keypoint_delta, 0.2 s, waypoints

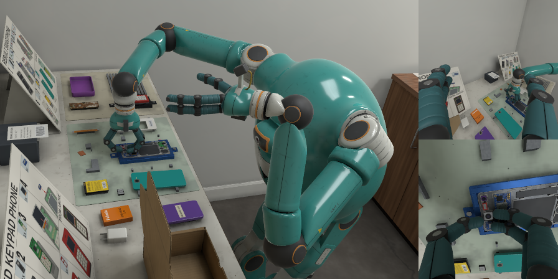R -186 828 1184, 0 100 -1, 97 0 23, 12, tips 0 -16 130, 12 15 131, -12 11 130. L -1 444 886, -92 7 39, 39 -1 92, 126, tips 0 75 145, 12 -74 147, -12 -74 147. Base. Camera 846, 5 54 84, 100 -10 0

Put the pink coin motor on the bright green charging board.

R500500500496500499504500501t500499500i500499500m500503501
